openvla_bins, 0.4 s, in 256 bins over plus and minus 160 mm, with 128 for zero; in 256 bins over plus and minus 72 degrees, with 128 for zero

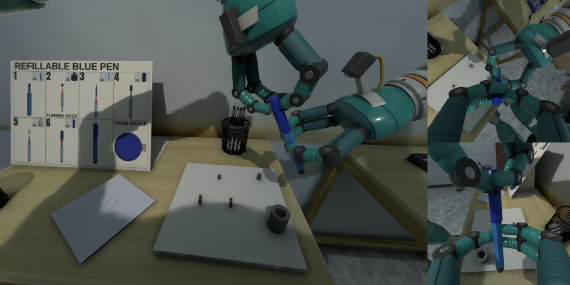R 116 6 257, -84 40 36, 12 -52 84, 8, tips 0 -14 130, 12 11 129, -12 11 130. L 97 -48 225, 44 80 41, 55 12 -83, 0, tips 0 12 130, 12 3 128, -12 -14 131. Base. Head 6 32. Camera 296, 0 -85 -52

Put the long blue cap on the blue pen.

128 128 128 128 128 128 0 128 128 128 128 128 128 128 128 128 131 132 130 128 128 128 0 128 128 128 128 128 128 128 128 128 128 128 128 128 128
